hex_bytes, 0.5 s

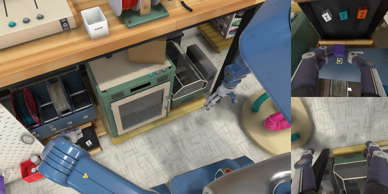R 368 965 607, 0 100 0, -95 0 -31, 126, tips 0 -75 146, 12 74 147, -12 74 147. L -358 998 455, -13 78 61, -96 4 -26, 21, tips 0 19 145, 12 -20 146, -12 -19 146. Camera 1248, -1 83 55, 100 1 0

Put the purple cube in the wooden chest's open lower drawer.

8008008008008008000008008008008008008008008008009A08AAA697438737A4F37800800800800800800800800800
